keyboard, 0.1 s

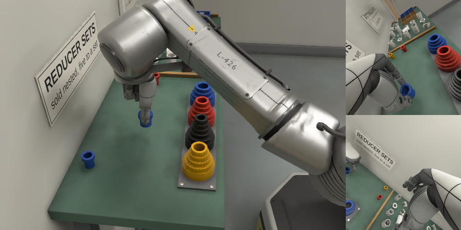R 88 154 784, 0 100 0, -100 0 2, 104, tips 9 -10 133, 25 112 135, 7 113 135, -11 113 131. L -60 395 525, 0 100 0, 15 0 -99, 13, tips 15 -30 134, 16 -71 135, 7 -47 69, -11 -45 61. Camera 469, 0 61 79, 100 0 0

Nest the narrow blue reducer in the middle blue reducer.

L> d17 r6 w17 x13 middle 0 -1 0
